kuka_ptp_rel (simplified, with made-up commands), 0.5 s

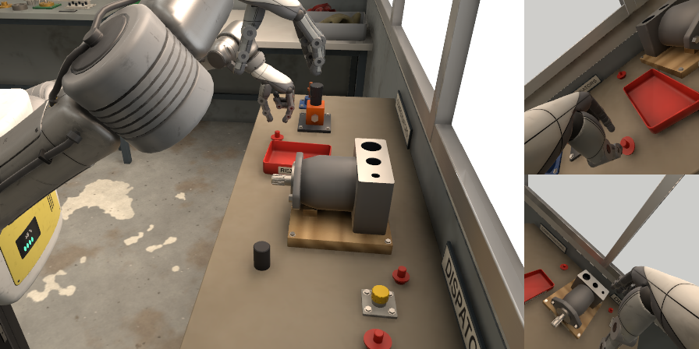R joints 119 35 -61 77 -97 102 -113, 557 70 354, 0 0 -100, 100 0 0, 104, tips 9 -10 133, 25 112 135, 7 113 135, -11 113 131. L joints 22 75 -2 116 72 -79 23, 590 472 72, 0 0 -100, -98 18 0, 12, tips 15 -31 134, 16 -71 135, 7 -47 80, -11 -43 71. Torso joints 569. Base. Camera 506 -654 595, 3 85 -53, 100 -4 -1

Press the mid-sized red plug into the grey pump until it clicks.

R: PTP_REL {A1 -0.01, A2 0.03, A3 0.01, A4 0.05, A5 0.01, A6 0.00, A7 0.02}
L: PTP_REL {A1 -3.08, A2 -1.83, A3 -1.05, A4 0.37, A5 -3.37, A6 2.62, A7 -0.09}
L: GRIP(6.9)
L: SET_thumb({thumb_x 0.1, thumb_y -4.6, thumb_z -0.8})
L: SET_index({index_x 0.3, index_y 4.4, index_z 0.1})
